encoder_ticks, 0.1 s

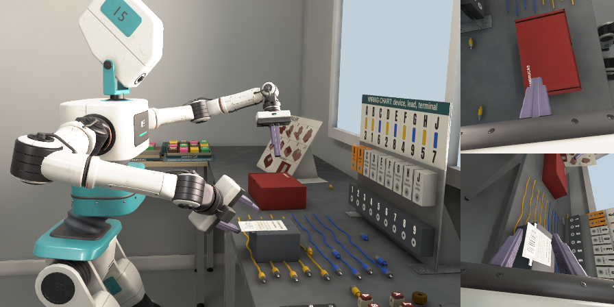R joints 57 92 -70 104 -28 46 -142, 466 -308 98, 45 77 -46, 64 9 77, 61. L joints 94 45 -73 56 -76 96 -67, 597 308 160, 11 -41 -90, -99 -15 -5, 0. Torso joints 311. Base. Camera 456 -1409 444, -2 99 -16, 100 3 1
2693,3093,1249,3232,1735,2571,435,61,3116,2560,1212,2688,1185,3135,1284,0,311,0,0,2048

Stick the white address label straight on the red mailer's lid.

2694,3093,1249,3233,1734,2570,437,21,3116,2560,1212,2688,1185,3135,1284,0,311,0,0,2048
